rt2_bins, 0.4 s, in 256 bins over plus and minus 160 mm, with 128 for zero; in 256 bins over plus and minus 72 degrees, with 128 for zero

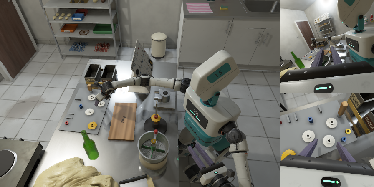R 637 -519 74, 21 -43 -88, -90 -43 -1, 85. L 361 230 328, -5 -100 -7, -98 6 -18, 32. Base. Camera 781 549 1210, -29 -63 -72, -90 44 -3

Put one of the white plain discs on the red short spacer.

0 126 123 121 128 128 124 85 128 128 128 128 128 128 192 128 128 128
